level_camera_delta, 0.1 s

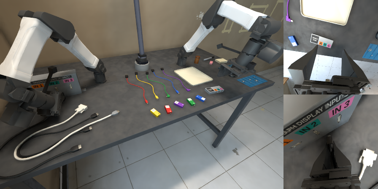R -366 404 475, -4 80 59, 100 -1 8, 14. L 446 336 619, -5 99 12, 91 0 42, 75. Camera 437, 2 62 78, 100 -3 0

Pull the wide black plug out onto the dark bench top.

R500504499500500500527 L500500500
